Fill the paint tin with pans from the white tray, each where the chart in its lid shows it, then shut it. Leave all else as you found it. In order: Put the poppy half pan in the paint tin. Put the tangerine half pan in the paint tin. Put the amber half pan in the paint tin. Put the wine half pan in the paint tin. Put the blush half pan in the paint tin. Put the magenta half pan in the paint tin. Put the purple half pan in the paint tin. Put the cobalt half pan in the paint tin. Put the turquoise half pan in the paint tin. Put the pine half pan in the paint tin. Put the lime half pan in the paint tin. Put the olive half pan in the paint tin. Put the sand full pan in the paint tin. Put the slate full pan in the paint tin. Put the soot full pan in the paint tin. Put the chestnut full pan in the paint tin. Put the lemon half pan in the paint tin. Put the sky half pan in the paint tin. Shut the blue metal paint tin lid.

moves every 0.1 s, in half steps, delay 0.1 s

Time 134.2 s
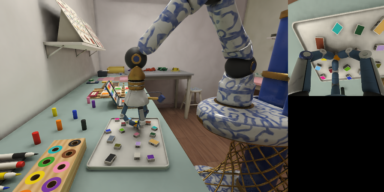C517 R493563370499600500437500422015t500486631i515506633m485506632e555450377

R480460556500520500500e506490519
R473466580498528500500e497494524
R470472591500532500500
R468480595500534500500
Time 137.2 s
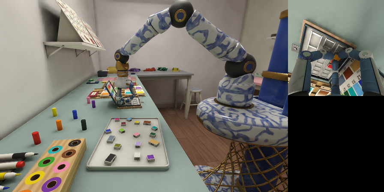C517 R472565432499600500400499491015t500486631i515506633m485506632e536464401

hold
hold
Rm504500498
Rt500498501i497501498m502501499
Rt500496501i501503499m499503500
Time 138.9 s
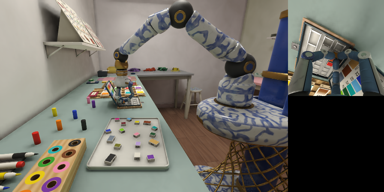C517 R471563432499600500400499491007t500489632i510506632m489506633e536464401

R500502500t500501500i499499500m502499500
R500502500t500501500i498499499m502499499
R500504500t500503499i496498498m504498498
R500506500t500501501i500500501m500500501
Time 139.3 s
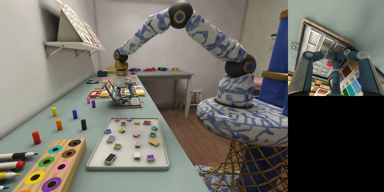C517 R471564432499600500400499491003t500490632i508505631m492505632e536464400

R500508500t500501500i499499500m501499500
R500510500t500499501i501501502m499501502
R500514500
Ri502501502m498501502
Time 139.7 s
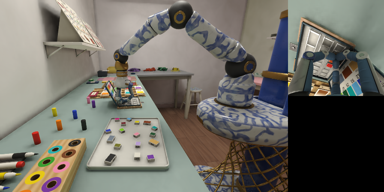C517 R471565432499600500400499491001t500491631i508504631m493504631e536465401

R500510500500500500500t500499502
Ri502502502m498502502
hold
Rt500498503i503502503m497502503
R500504500t500492503i508505503m492505503
R500490500t500484504i515509503m485509503
R503474486t500482503i516509502m484509502
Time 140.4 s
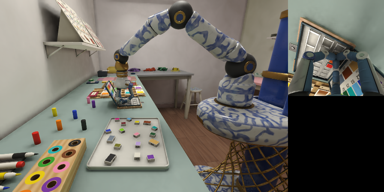C517 R471565432499600500400499491008t500488633i510506633m490506633e536464401

R508462459500498500500t500489500i509505500m490505500
R512460429500496500500t500499498i501500499m499500499
R516472409500496500500t500504498i497498499m503498499
R517484401500496500500
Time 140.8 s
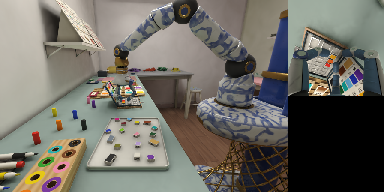C517 R473557420499600500401499489032t500476633i521512633m479512633e541458394

R519494397500496498500
R519498395500496498500
R519504395500496500500e522492448
R517508399500496500500e519496450
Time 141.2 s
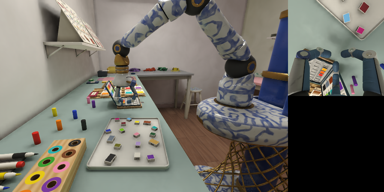C517 R476557401499600500401499486028t500478633i519511633m481511633e547455384

R516514403498496498500e515502455
R515516413498496498500
R514518427
R510518447500498500500
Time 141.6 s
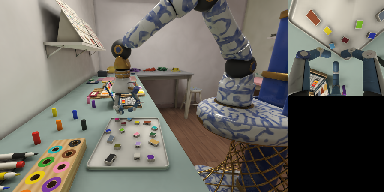C517 R480559382500600500401500484028t500478633i519511633m481511633e550455375

R506518466
R504514480
R503510492
R500506498
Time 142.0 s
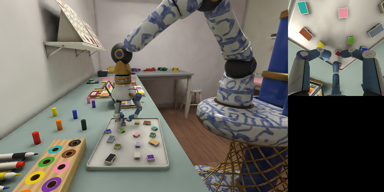C517 R481563375500600500401500483028t500478633i519511633m481511633e549457373

hold
hold
hold
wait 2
R502508502500502500500
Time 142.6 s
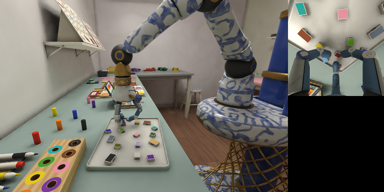C517 R481563375500600500401500483028t500478633i519511633m481511633e549457373

R504516504500504500500
R502516504
R500510502t500502500i497498500m503499500
R500506500t500504500i495497500m505497500
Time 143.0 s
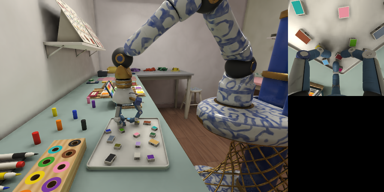C517 R481566375500600500401500485027t500478633i519511633m481511633e548458373

R500506500t500504500
Rt500504500i495497500m505497500
Rt500504500
Rt500504500i499500500m501500500
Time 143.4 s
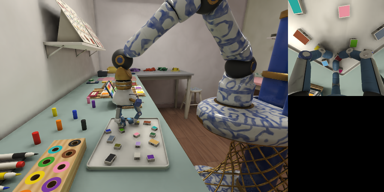C517 R481567375500600500401500485016t500484633i515507634m485507634e548458373

Rt500500499i497499498m503499498
Rt500501498i494498496m506498496
Rt500500498m506497496
Ri494498496
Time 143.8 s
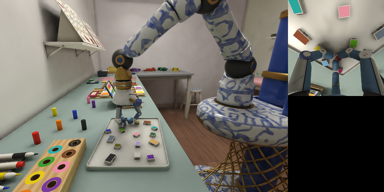C517 R481567375500600500401500485015t500485631i515507633m485507633e548458373

hold
hold
hold
R500484502
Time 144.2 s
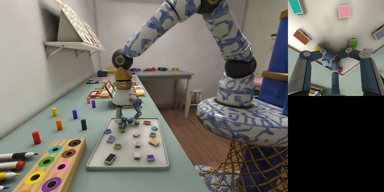C517 R481567375500600500401500485015t500485631i515506633m485506633e548458373

R499470510
R494460536
R491460565
R487466589
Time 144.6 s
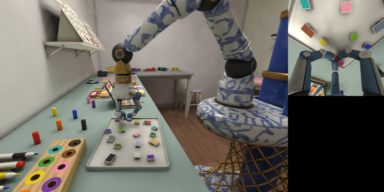C517 R480559385499600500401500485015t500485631i515506633m485505633e549455377

R485472601
R485482605
R485488607e481506542
R485492607e479510542
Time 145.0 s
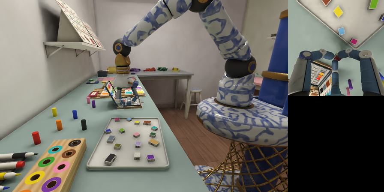C517 R477556404500600500401500485015t500485631i515506633m485505633e546454387

R485494607500502502500e477512546
R484498609
R485504607
R485510605
